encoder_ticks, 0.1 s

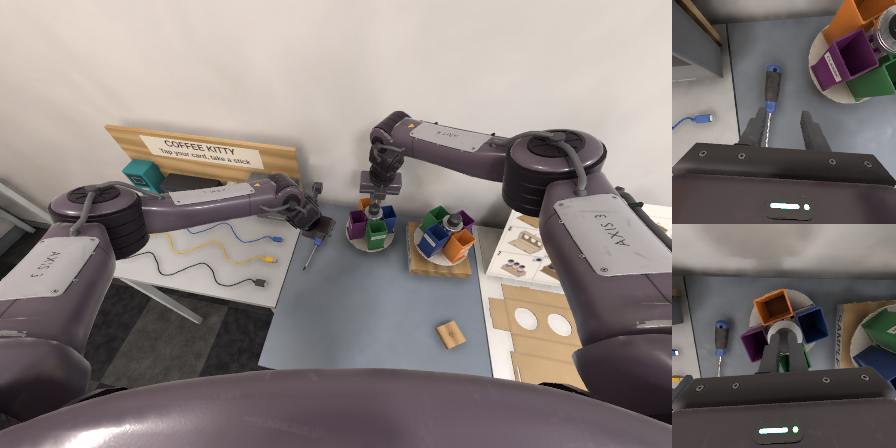R joints 86 14 -111 53 -62 1 -42, 650 -131 188, 20 -2 -98, -9 -100 0, 10. L joints 72 24 -102 79 -45 -25 -65, 578 42 134, 39 -16 -91, -37 -93 1, 44. Torso joints 871. Base. Camera 131 -1 792, 58 -1 -82, -1 -100 0
3024,2203,786,2657,1345,2054,1572,10,2867,2316,893,2948,1533,1765,1313,44,871,0,0,2048

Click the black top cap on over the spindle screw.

3024,2204,786,2657,1345,2055,1572,0,2867,2316,893,2948,1534,1765,1313,44,871,0,0,2048
